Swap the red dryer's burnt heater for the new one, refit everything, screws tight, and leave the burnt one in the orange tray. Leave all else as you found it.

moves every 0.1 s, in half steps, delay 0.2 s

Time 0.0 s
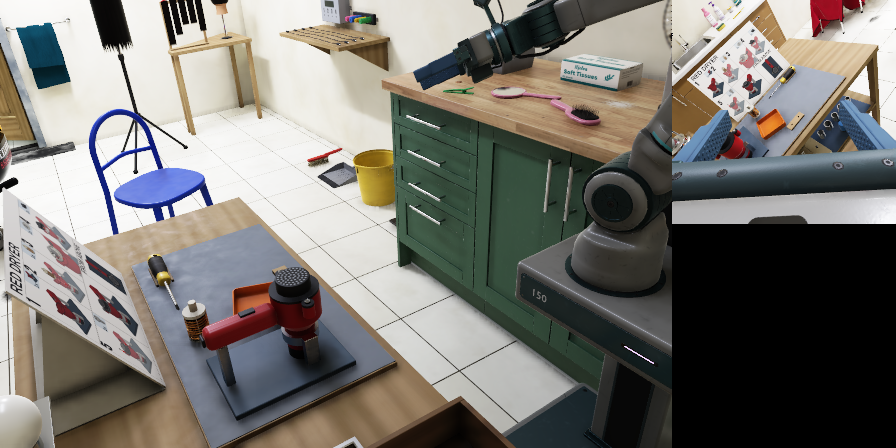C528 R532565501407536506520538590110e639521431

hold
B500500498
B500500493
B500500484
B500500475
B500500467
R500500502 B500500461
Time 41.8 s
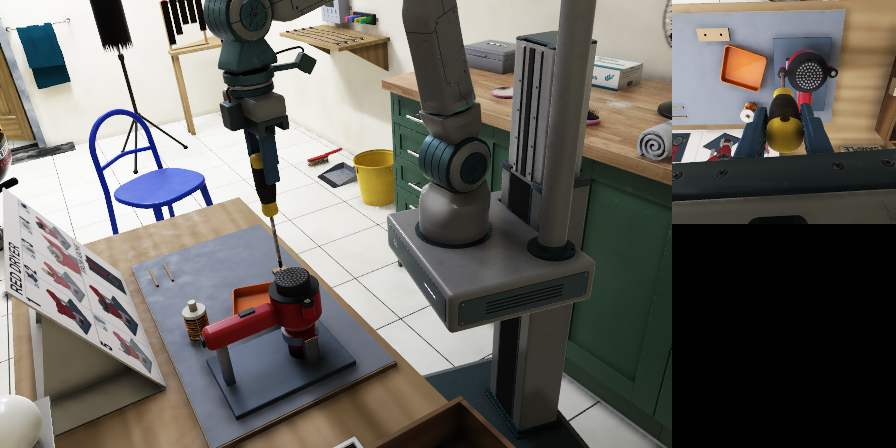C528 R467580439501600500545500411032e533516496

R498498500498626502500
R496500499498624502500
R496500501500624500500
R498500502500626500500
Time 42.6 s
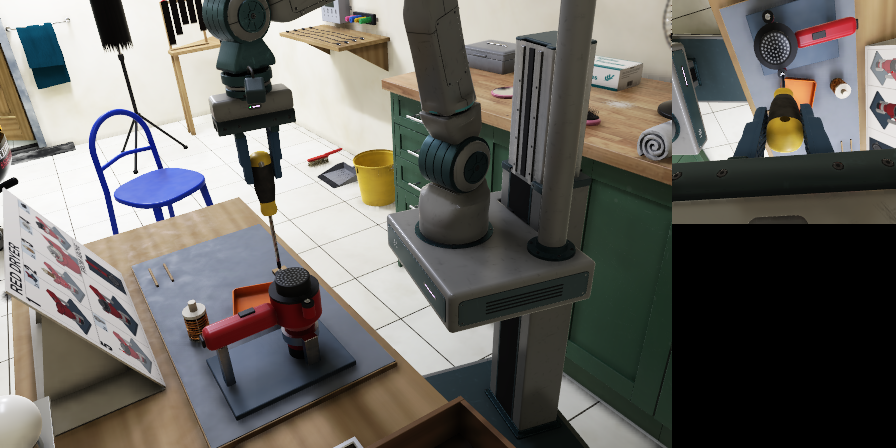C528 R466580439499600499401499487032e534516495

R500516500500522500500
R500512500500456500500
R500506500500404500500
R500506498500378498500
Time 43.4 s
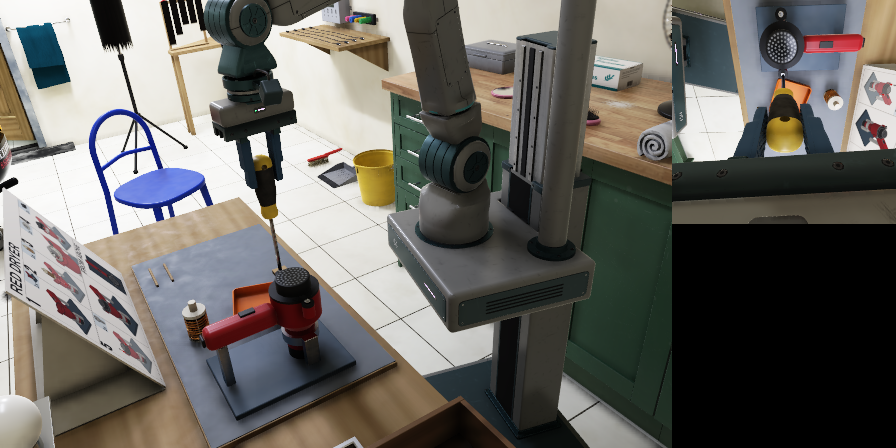C528 R467582439500600499430499429032e533516496

R502504500500374498500
R502504500500372498500
R502504500500372498500
R502504500500372498500
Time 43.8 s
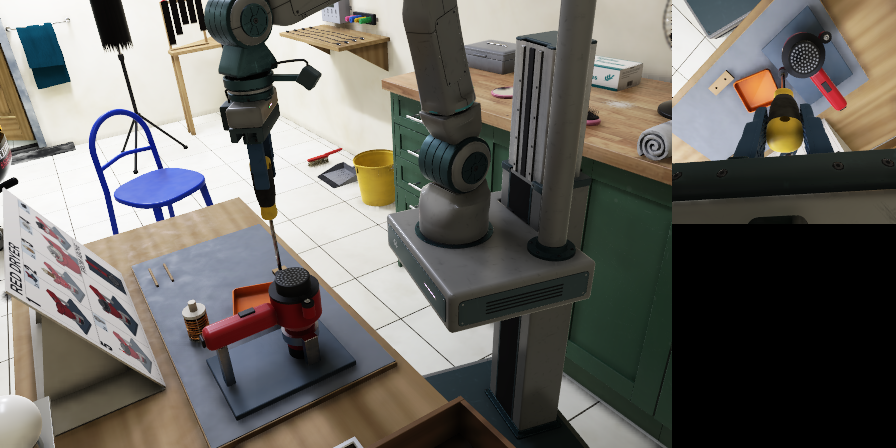C528 R467582439500600500500500400032e533516496

R502504502500372498500
R502504502498372498500
R502504502500372498500
R500504502500372498500
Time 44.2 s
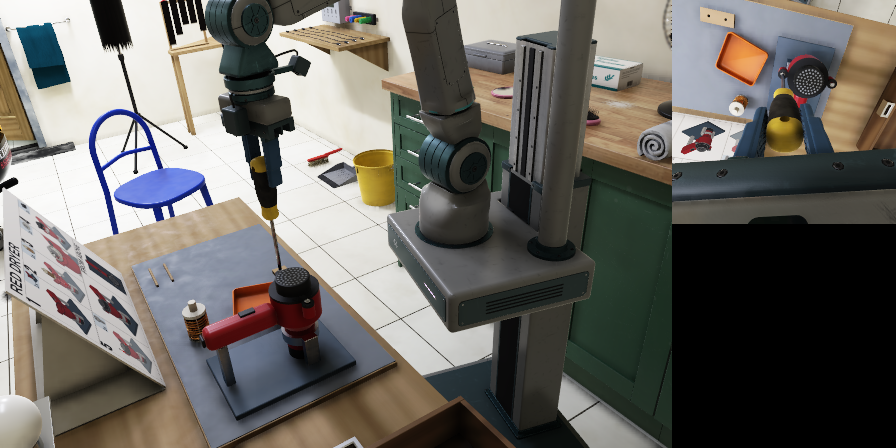C528 R467582439500600500579500438032e533516496

R500504502500372498500
R500504502500374498500
R500504502500372498500
R500504502500372498500
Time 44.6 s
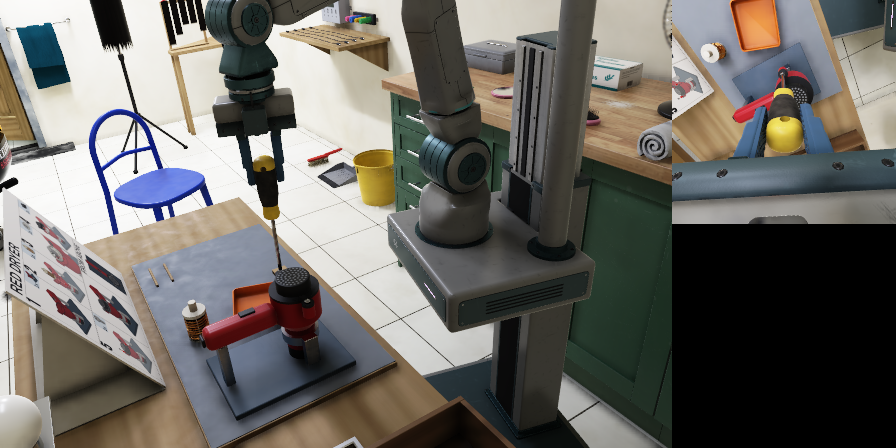C528 R467582439500600500597500523032e533516497

R498504502500372498500
R498504500502372498500
R498504500502380498500
R500504500500422498500
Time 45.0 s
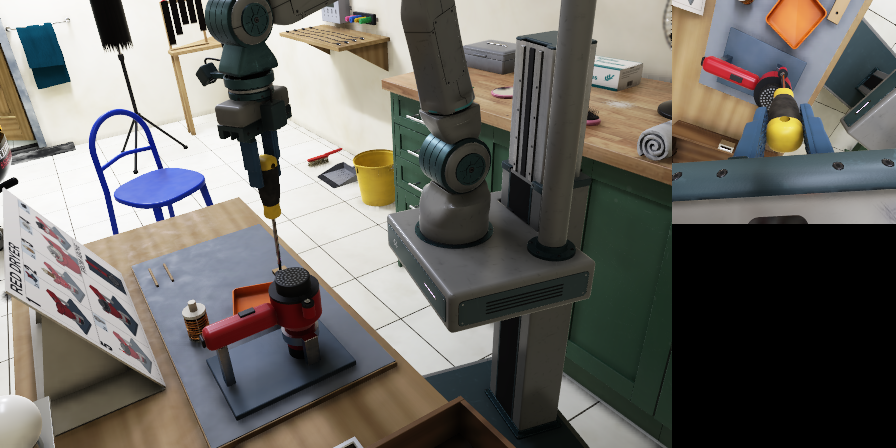C528 R467582440500600500542500591032e532516498

R500504502
hold
hold
R500496500
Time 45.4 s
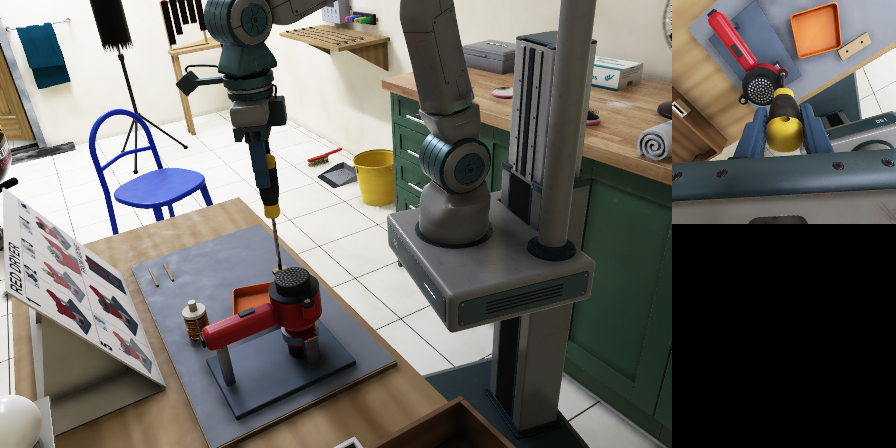C528 R467582439499600500499500600032e532516498

R500488500500506500500
R502488500500548500500
R502494502500596500500
R502498500500620500500
R502500500502624500500
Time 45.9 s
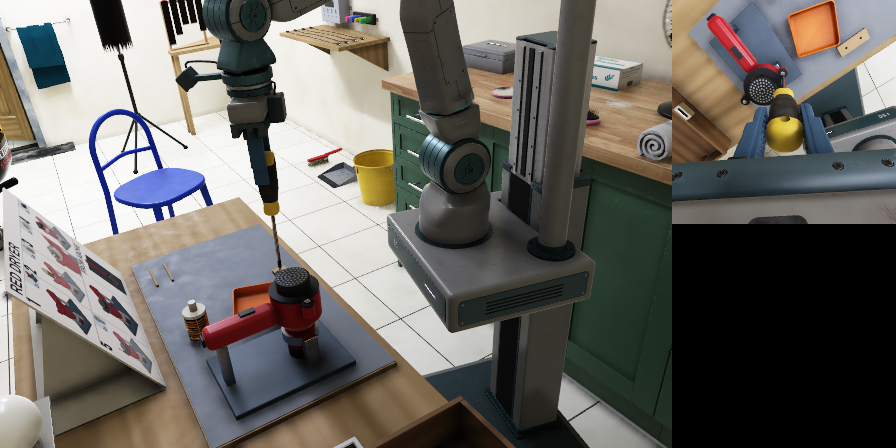C528 R467580440500600500511500599032e532516498

R504498499502626500500
R502500498500626502500
R502500498500626502500
R502500500500624500500
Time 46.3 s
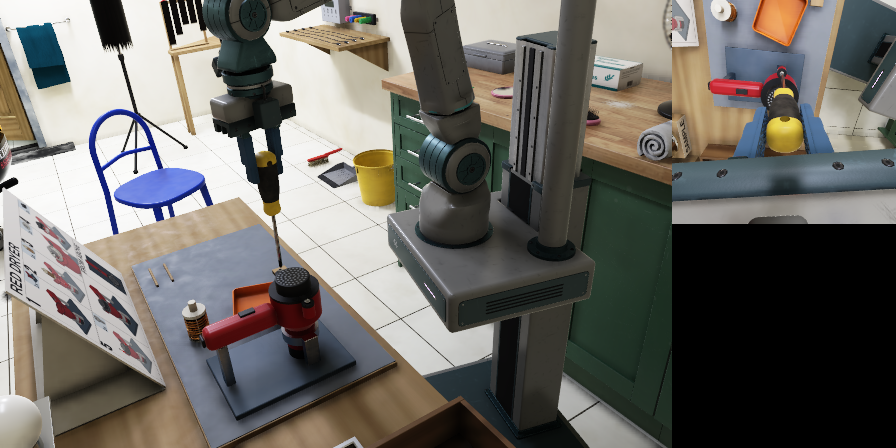C528 R467580439501600501584499555032e532516497

R500498498500624500500
R500500498500626500500
R501500496500626502500
R500500498500626502500
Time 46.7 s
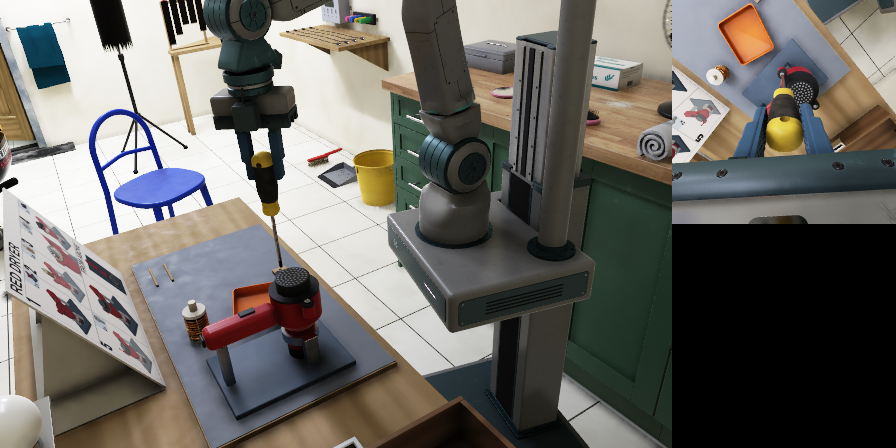C528 R467580439501600500591499459032e533516497

R498498498500626500500
R498498498498626500500
R498500498500626502500
R498500500500626502500
